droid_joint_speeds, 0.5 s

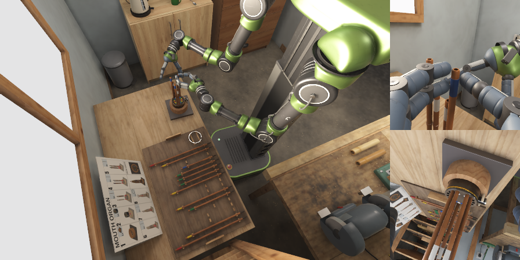R joints 49 6 92 72 -92 134, 464 -378 936, 18 66 -73, -90 -18 -39, 126, tips 0 -75 146, 12 74 147, -12 74 147. L joints -46 -1 96 85 -43 7, 436 -263 1045, 66 -75 -1, -75 -66 0, 10, tips 0 14 146, 12 -13 146, -12 -13 147. Torso joints 693. Base. Camera 559 502 1911, -12 -43 -90, -96 28 0

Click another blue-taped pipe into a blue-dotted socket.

[0.00, 0.00, 0.00, 0.00, 0.00, 0.00, 0.00, 0.000, 0.000, 0.000, 0.000, 0.000, 0.000, 0.000, 0.000, 0.000, -0.05, 0.21, 0.38, -0.97, -0.56, 1.45, 0.86, 0.000, 0.004, 0.000, 0.000, -0.003, 0.000, 0.000, -0.003, 0.000, 0.000, 0.000, 0.000, 0.000]
